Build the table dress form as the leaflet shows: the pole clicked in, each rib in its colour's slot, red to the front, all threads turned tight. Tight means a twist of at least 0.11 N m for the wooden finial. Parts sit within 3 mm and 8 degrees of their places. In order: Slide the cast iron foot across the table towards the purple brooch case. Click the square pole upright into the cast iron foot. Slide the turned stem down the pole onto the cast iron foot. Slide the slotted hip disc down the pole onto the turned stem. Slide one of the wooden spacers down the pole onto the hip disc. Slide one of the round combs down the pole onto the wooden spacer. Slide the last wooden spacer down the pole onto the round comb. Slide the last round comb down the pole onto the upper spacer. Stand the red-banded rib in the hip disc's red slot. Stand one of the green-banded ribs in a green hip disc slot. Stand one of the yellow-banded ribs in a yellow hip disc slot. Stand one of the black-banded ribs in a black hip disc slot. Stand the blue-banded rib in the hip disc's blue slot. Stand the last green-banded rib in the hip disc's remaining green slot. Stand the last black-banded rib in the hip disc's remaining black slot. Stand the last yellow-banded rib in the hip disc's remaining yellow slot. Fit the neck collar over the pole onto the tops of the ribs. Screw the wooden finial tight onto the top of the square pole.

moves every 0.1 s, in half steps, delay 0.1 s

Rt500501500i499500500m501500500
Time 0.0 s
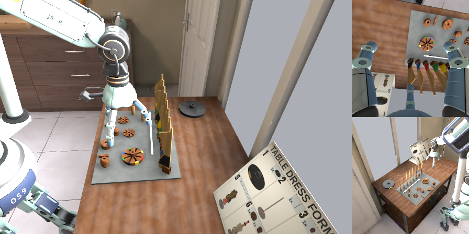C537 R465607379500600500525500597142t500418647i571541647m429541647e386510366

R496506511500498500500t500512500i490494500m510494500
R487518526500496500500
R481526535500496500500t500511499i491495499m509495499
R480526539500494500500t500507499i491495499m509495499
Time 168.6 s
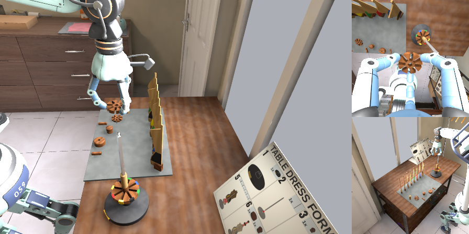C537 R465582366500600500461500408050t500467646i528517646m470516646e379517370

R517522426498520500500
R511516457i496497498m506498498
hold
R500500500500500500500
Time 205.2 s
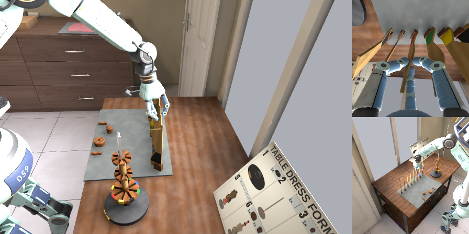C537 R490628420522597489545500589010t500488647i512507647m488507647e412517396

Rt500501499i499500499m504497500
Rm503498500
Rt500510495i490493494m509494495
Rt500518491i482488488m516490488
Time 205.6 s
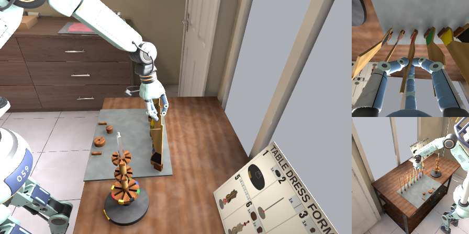C537 R490628420522597489545500589006t500488647i509506646m492506647e412517396

Rt500523488i477485484m521486483
Ri481485485m519486484
Ri482485486m518486485
Rt500520488
Rm517485485
hold
R500494500i483484486
R500466500
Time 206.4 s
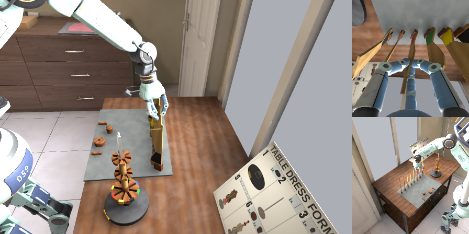C537 R490628420522597489545500589001t500491647i505506645m494506645e412517396

R500434500
R498418500
R495416495502498502500i484483487m517484485
R481418474502486502500
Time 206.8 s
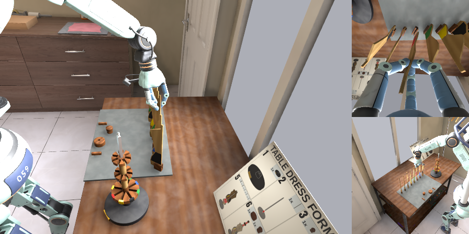C537 R489611420522597490544499590001t500491647i505506645m494506645e406510393

R463422450500472502500
R451426439500468502500
R449428439500468502500
R451428437499466504500t500521487i485483487m516484485
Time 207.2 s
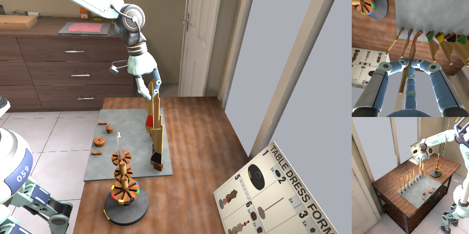C537 R481596410523597495526499597001t500490647i505505645m494505645e395502385

R451428437499466504500
R451428437499466504500
R451428437497466504500
R455432440498468502500i486483487
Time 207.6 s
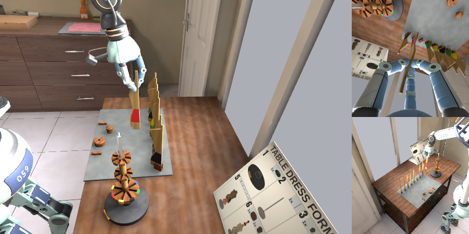C537 R469579395522598501497500600001t500490647i505505645m494505645e374492374

R460438447500472502500
R468452457500476502500i487483488m515484486
R474462458500478502500
R479470439498474500500
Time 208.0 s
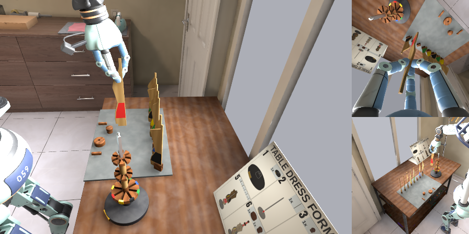C537 R461567384521598505477499597001t500490647i505505645m494505645e363490371

R482474415498470498500
R488484398500466498500
R495494393500466498500
R499500392498466498500t500522486i488483488m514483486
